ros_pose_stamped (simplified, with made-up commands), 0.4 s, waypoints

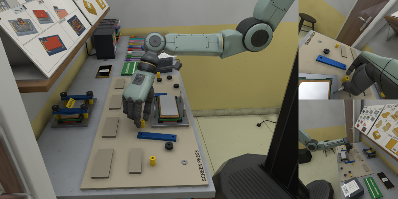R 663 -41 36, 4 3 -100, 76 65 5, 14, tips 20 33 149, 21 79 150, 8 53 90, -13 48 80. Base. Camera 853 602 504, -28 -82 -50, -94 34 -3
pose: {position: {x: 0.6633, y: -0.0411, z: 0.0361}, orientation: {x: 0.418, y: 0.908, z: 0.024, w: 0.011}}
gripper: {position: 0.0142}
thumb: {thumb_x: 0.0198, thumb_y: 0.0325, thumb_z: 0.1488}
index: {index_x: 0.0206, index_y: 0.0789, index_z: 0.1503}
middle: {middle_x: 0.0082, middle_y: 0.0526, middle_z: 0.0901}
ring: {ring_x: -0.0133, ring_y: 0.0483, ring_z: 0.0798}
base: {forward: 0.0000, left: 0.0000, turn_left: 0.000}

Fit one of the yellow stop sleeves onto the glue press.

pose: {position: {x: 0.6634, y: -0.0411, z: 0.0361}, orientation: {x: 0.421, y: 0.907, z: 0.024, w: 0.012}}
gripper: {position: 0.0046}
thumb: {thumb_x: 0.0196, thumb_y: 0.0395, thumb_z: 0.1488}
index: {index_x: 0.0217, index_y: 0.0714, index_z: 0.1503}
middle: {middle_x: 0.0081, middle_y: 0.0523, middle_z: 0.0894}
ring: {ring_x: -0.0133, ring_y: 0.0479, ring_z: 0.0789}
base: {forward: 0.0000, left: 0.0000, turn_left: 0.001}
